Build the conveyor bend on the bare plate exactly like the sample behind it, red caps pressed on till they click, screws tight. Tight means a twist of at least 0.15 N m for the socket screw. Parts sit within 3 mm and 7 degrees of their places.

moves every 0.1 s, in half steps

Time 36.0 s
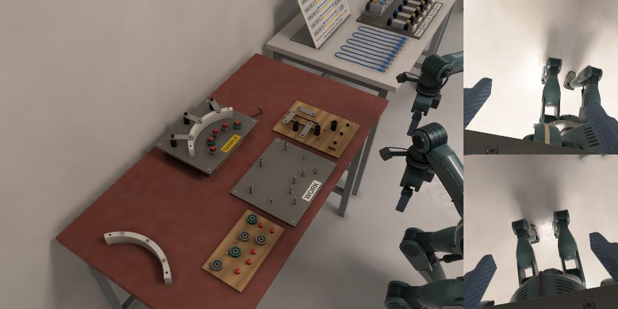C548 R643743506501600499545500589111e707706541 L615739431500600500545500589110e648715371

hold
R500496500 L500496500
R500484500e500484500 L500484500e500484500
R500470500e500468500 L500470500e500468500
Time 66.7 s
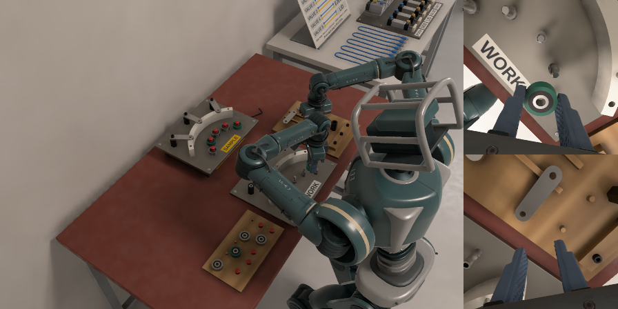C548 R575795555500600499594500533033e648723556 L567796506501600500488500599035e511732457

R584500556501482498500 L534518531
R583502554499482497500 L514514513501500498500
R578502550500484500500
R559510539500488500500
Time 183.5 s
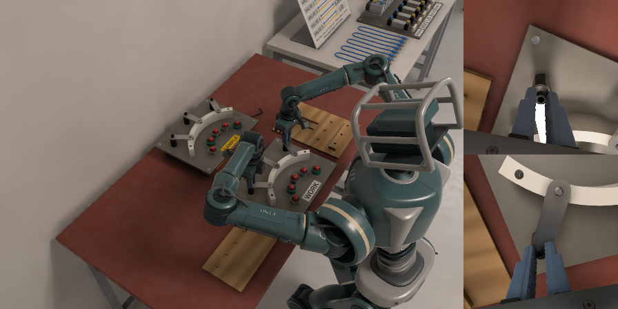C548 R546799542501600499431500427012e617722550 L510798488501600501545499589012e488733417

R499500502501610498500 L502500501500556500500
R499500502502610501500 L501500503500556500500
R501500503502610501500 L501500503500556500500e501496503
R501502503500608500500 L502500501500556500500
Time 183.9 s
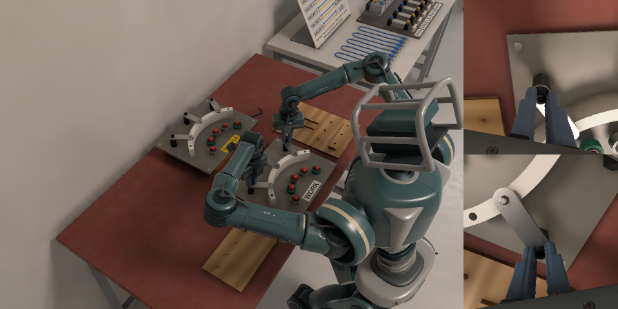C548 R546799542501600500400501502012e616719548 L510798488501600501578499563012e488733417

R502502501501610498500 L502500501500556500500
R502502501501608498500e490476486 L502500501500556500500
R502502501501608498500 L501500503500556500500
R501502503500602500500 L501500503500552500500
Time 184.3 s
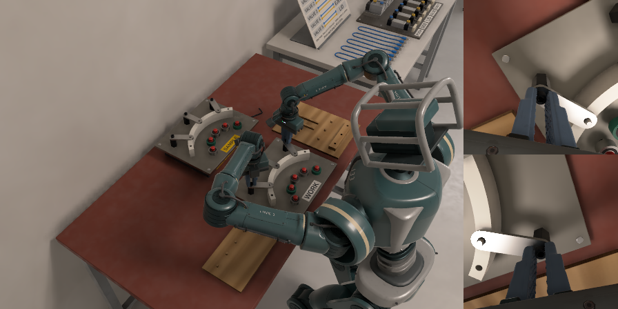C548 R546799542501600500434501575012e614714546 L510798488501600501597499525012e488734417

R501502503500564500500 L501500503500532500500
R502502501501524498510 L501500503500512500510
R502502501501504498508 L501500503500502500508
hold
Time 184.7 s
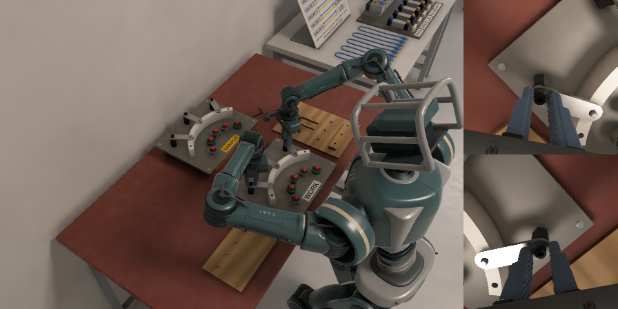C548 R546799542502600500458501591020e614713545 L510798488501600501600499510022e488734417

hold
R500498500500490500500 L501500498500492500500
R500500500500450500500 L501500498500452500500
R500500500500406500500 L498500499500410500500
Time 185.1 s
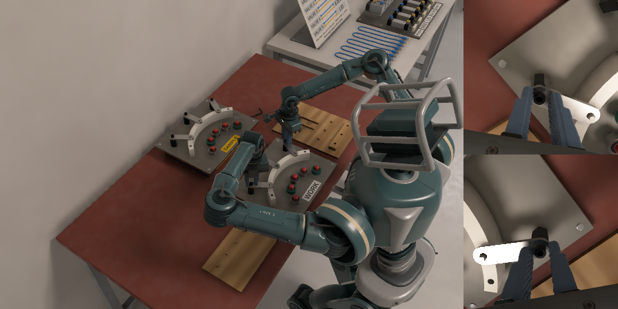C548 R546799542502600500444501583020e614714545 L510798488501600501597499525020e488734417

R498500499499386502500 L498500499500390500500e502490501
R500500500499384502500 L500500500500386500500
R500500500500380500500 L502498501500386500500
R500500500500380500500 L500500500500386500500
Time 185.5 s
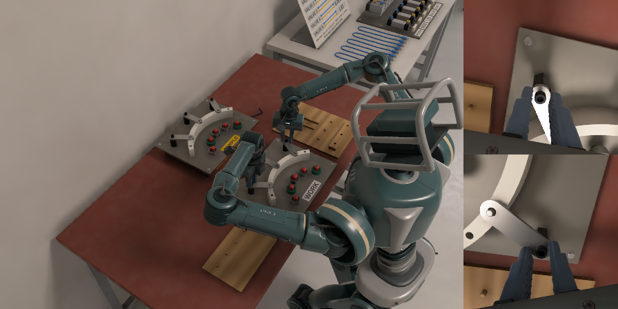C548 R546799542501600500400501510020e616719548 L510798488501600501546499589020e488733417

R498500499500382500500e502514507 L500500500500386500500e502488501
R500500500500384500500 L500500500500386500500
R500498500500382500500 L500500500500386500500
R500500500500382500500 L500500500502388501500
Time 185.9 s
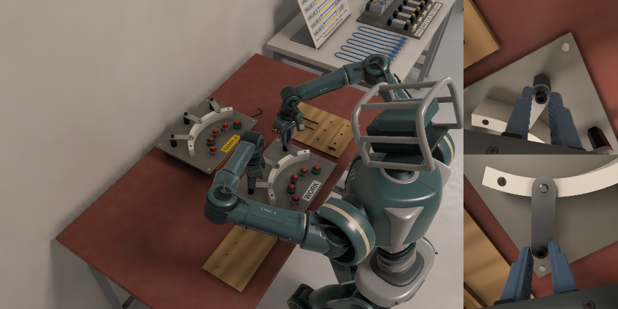C548 R546799542501600500430501428020e617723550 L510798488501600500462500592020e489731417

R500500500500382500500 L500500500502388501500e503488499
R500500500500382500500e501510503 L500500500500386500500
R500500500500380500500 L500500500500386500500
R500500500500382500500 L498500499500388500500
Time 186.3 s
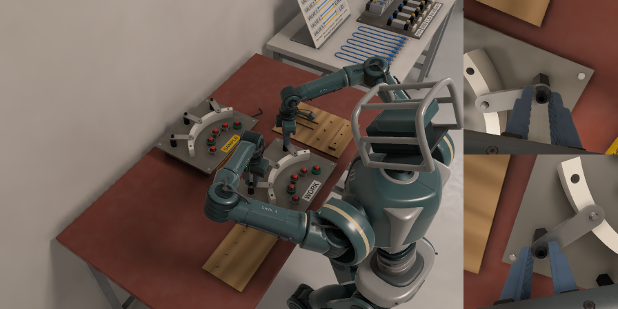C548 R546799542501600500513500401020e618726551 L510798488501600501405500531020e489729417

R500500500498384499500 L498500499500386500500e502488501
R500500500498382499500 L500500500500386500500
R500500500500382500500 L500500500500388500500
R500502500500382500500 L500500500500388500500
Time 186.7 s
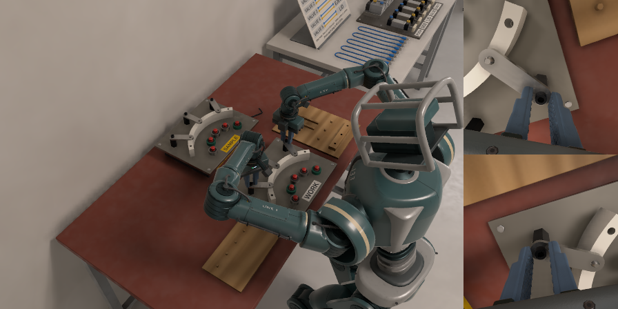C548 R546799542502600499579498439020e618729552 L510798488501600501409501458020e490727417

R498500499500382500500e502506501 L500500500500386500500e505484504
R500500500500382500500 L500500500500386500500
R500498500500384500500 L500500500500388500500
R500500500500384500500 L500500500500388500500
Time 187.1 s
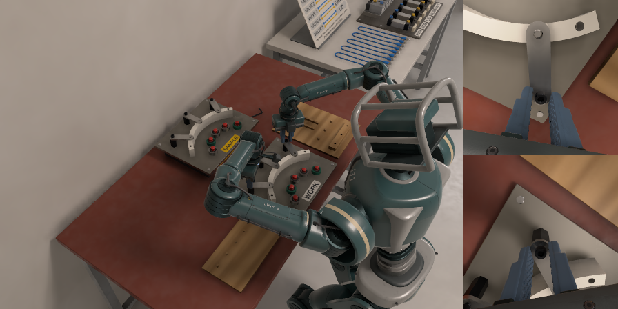C548 R546799542501600500594499533020e618731553 L510798488501600501483501402020e490724418

R500500500500382500500e501506503 L500500500500386500500e507482504
R500500500500382500500 L500500500500388500500
R500500500500382500500 L501500498500386500500
R500502500500390500500 L501500498500394500500
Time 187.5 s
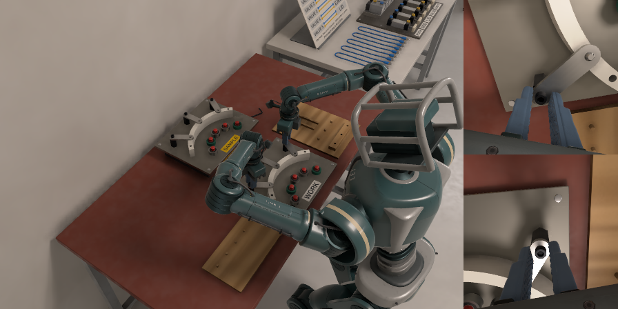C548 R546799542501600500533500595020e619733553 L510798488501600501564500423020e492721418

R500500500500432500500 L500500500500434500500
R500500500500476500480
R500500500
hold
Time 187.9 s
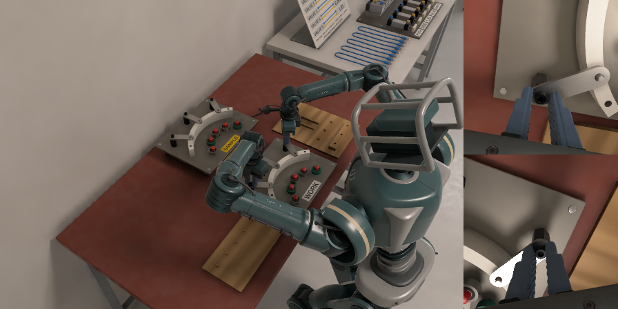C548 R546799542501600500502500600014e619734553 L510798488501600501583500445020e492720419

L500500500500500500500
hold
hold
R500500500501546498500e497488497
R500500500501592498500
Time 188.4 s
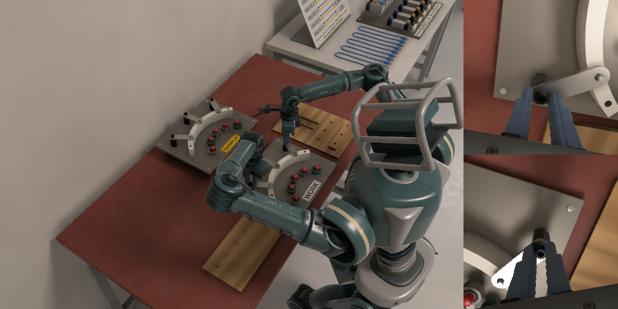C548 R546799542501600500516500599013e619733553 L510798488501600501583500445020e492720418

R500500500500610500500
R500500500500610500500
R500500500500610500500
R500500500500610500500e501488498
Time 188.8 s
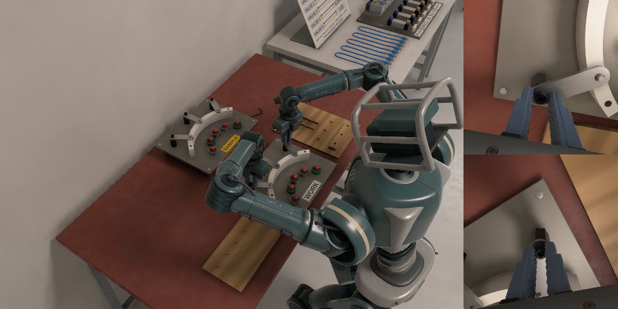C548 R546799542502600500584499555013e618732553 L510798488501600501583500445020e492720418

R500500500500608500500
R500500500500608500500
R500500500502608501500
R500500500502608501500e497488497
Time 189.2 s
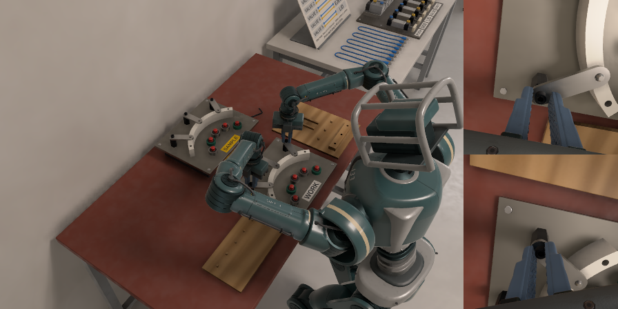C548 R546799542502600499599498486013e618730553 L510798488501600501583500445020e492720419

R500500500500610500500
R500500500500610500500
R500500500500608500500e498484495
R500500500500608500500
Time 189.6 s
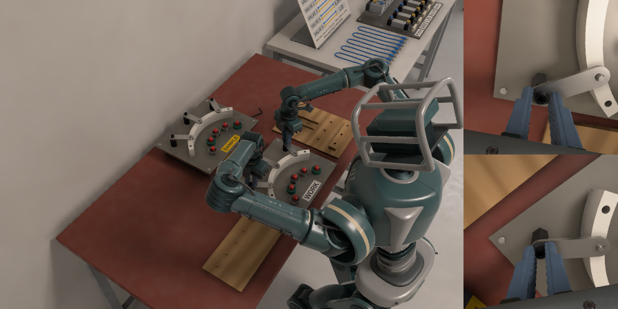C548 R546799542501600500547499412013e618727552 L510799488501600501583500445020e492720419

R500502500500608500500
R500502500500610500500
R500502500500612500500
R500502500501610498500e496482492
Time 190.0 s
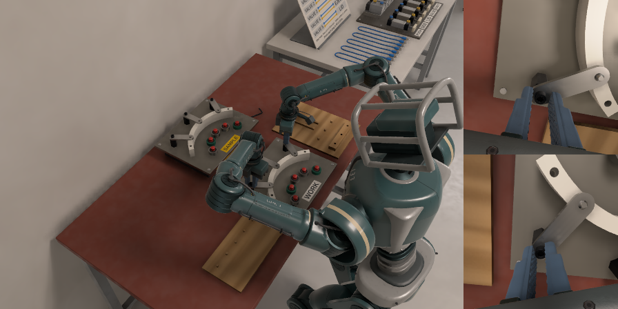C548 R546799542501600499477500403013e617725551 L510798488501600501583500444020e492720419

R500502500501608498500
R500502500500608500500
R500502500500610500500
R502502501501608498500
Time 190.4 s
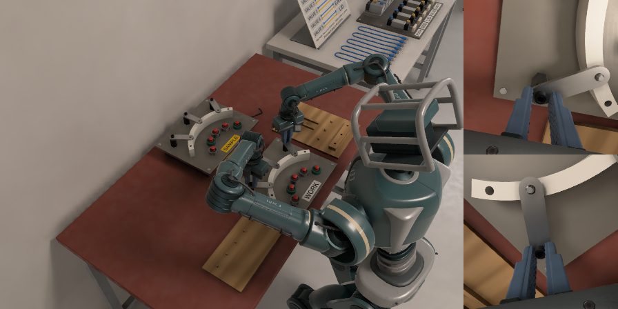C548 R546799542501600499408501461013e617722550 L510798488501600501583500444020e492720418

R502502501501610498500
R502502501501610498500e493478489
R502502501500610500500
R502502501501608498500
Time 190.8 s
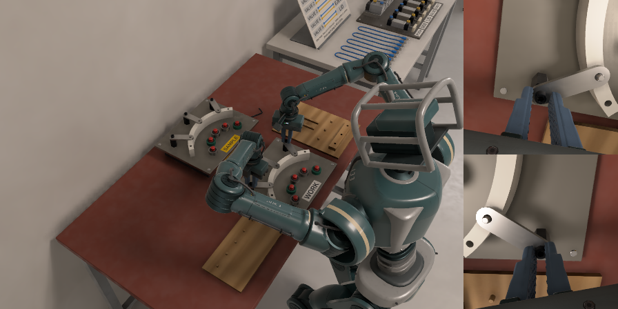C548 R546799542501600499409501542013e616717548 L510798488501600501583500445020e492720418

R502502501501608498500
R502502501501604498500
R500502500500564500500
hold
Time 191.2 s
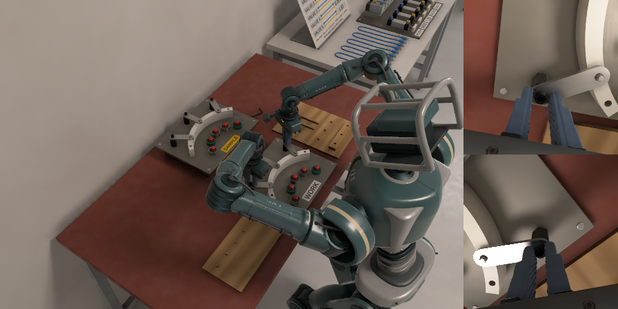C548 R546799542502600500456501590012e614714546 L510798488501600501583500445020e492720418

hold
R500500500500500500500
R500500500500500500510
R500500500500500500509
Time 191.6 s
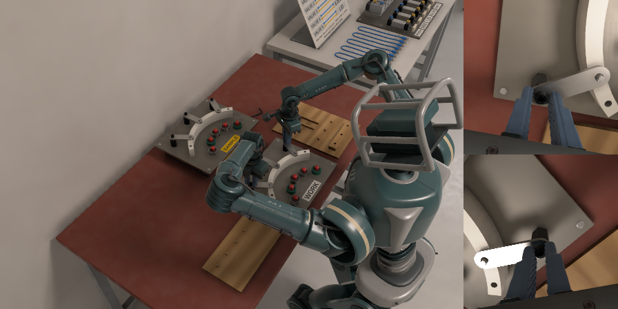C548 R546800542501600500457501590016e614714546 L510798488501600501583500445020e492720418

hold
hold
R499496502 L500496500
R499478502500494500500 L505474504
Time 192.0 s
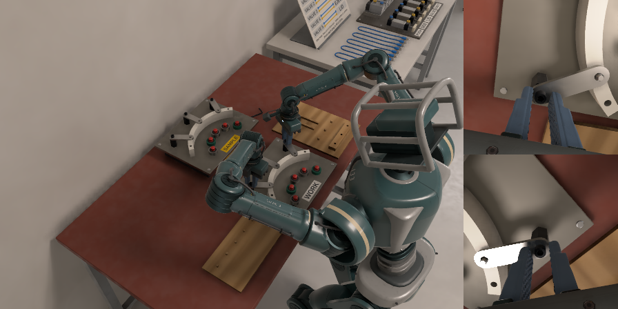C548 R546799542502600500457501590021e614714546 L510798488501600501583500445020e492720418

R500460506500484500500 L515452511500502500500
R503460522500456500500 L545452530500506500500
R504474539500426500500 L574462550500510500500
R503492547501412498500 L587474561500512500500e539478577
